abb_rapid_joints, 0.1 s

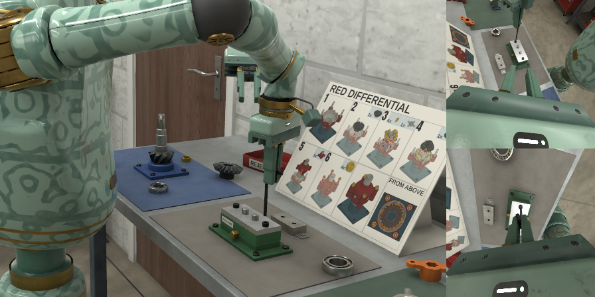R joints 112 14 -118 94 129 -77 127, 455 -43 154, -2 2 -100, -54 -84 0, 6. L joints 87 74 -82 115 148 -70 -40, 410 210 255, 3 -77 -64, -100 -3 0, 22. Torso joints 371. Base. Camera 390 -1222 540, -2 96 -27, 100 3 3
T_ROB_R: MoveAbsJ [112.3,14.1,-118.3,94.4,129.2,-76.7,126.6], vmax, fine, tool0;
T_ROB_R: g_MoveTo 5.5;
T_ROB_L: MoveAbsJ [87.3,74.2,-82.3,114.8,148.5,-69.6,-40.2], vmax, fine, tool0;
T_ROB_L: g_MoveTo 22.1;
Set_torso [370.6];
Set_base [0.0,0.0,0.0];

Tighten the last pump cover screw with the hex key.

T_ROB_R: MoveAbsJ [110.0,14.9,-113.8,95.6,127.2,-81.0,109.1], vmax, fine, tool0;
T_ROB_R: g_MoveTo 0.3;
Set_base [-0.1,0.0,0.0];
